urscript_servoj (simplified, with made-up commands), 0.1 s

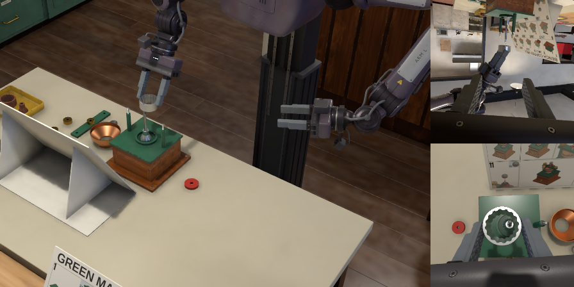R joints 99 32 -106 123 -71 -29 -11, 456 -67 228, 49 8 -87, 16 -99 0, 49. L joints 49 106 -119 124 26 50 44, 280 242 229, 48 -87 -12, 88 48 0, 53. Torso joints 816. Base. Camera 1402 938 1200, -60 -49 -63, -65 76 3
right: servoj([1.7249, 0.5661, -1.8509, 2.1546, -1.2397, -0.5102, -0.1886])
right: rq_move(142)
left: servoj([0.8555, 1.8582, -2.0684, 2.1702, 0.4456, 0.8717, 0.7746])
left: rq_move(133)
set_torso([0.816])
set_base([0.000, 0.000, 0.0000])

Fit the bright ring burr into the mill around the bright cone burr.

right: servoj([1.6797, 0.5657, -1.8971, 2.1123, -1.1984, -0.5682, -0.1883])
right: rq_move(162)
left: servoj([0.8558, 1.8596, -2.0677, 2.1707, 0.4445, 0.8721, 0.7752])
set_base([0.000, 0.000, -0.0002])
